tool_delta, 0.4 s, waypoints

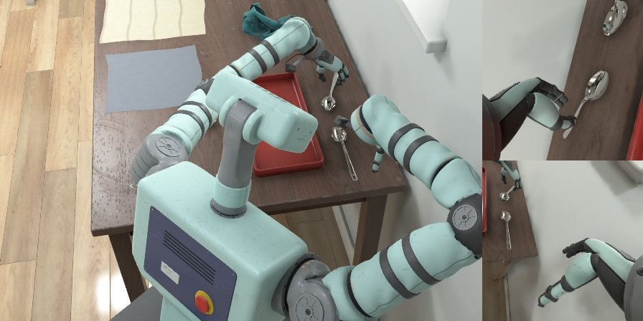R 267 964 919, 0 100 0, 70 0 72, 81, tips 13 -10 103, 18 89 104, 3 90 105. L 202 1141 1388, 8 95 30, -96 0 28, 30, tips 13 -18 104, 18 -60 106, 4 -60 106. Base. Camera 1192, -3 72 69, 100 5 0

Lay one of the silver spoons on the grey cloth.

R500500500500500500500 L513500539500500500501t500500501i500500500m500501500
